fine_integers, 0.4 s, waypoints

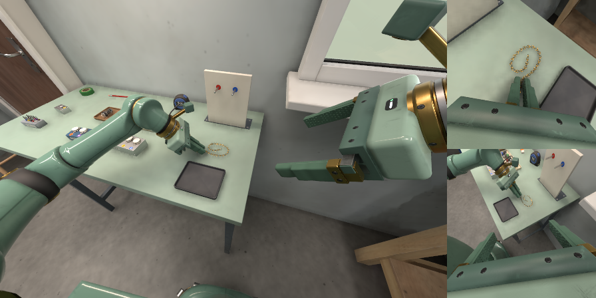R 395 -79 1066, 38 56 -73, 89 -44 13, 110. L 536 152 856, 22 -57 -79, -93 -37 0, 8. Camera 205 14 1237, 67 12 -74, 18 -98 0
39529,-7890,106628,-22476,-14753,-9786,11000,53598,15240,85579,22083,-15032,7479,789

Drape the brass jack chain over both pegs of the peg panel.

39508,-7884,106634,-22476,-14755,-9792,11000,53622,15207,85948,22169,-14966,7550,0
